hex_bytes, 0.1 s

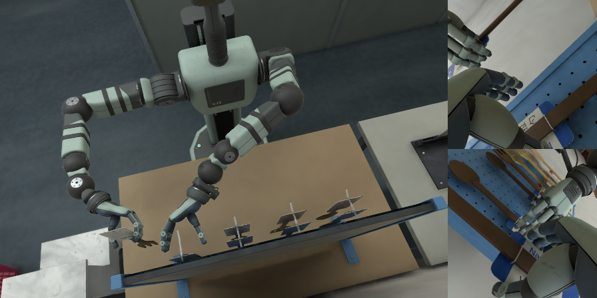R -310 737 76, 26 14 -95, 96 -1 26, 45, tips 13 7 104, 18 68 105, 4 62 104, -11 65 102. L -157 743 67, 16 14 -98, 99 0 16, 81, tips 12 10 103, 18 -89 104, 3 -89 105, -10 -90 102. Base. Camera 1044, -7 91 41, 100 7 0

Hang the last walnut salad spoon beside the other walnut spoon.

800800800800800800A0B8008008008008008008008008008008008007F57FE82D800800800000800800800800800800800800800800800800800800800
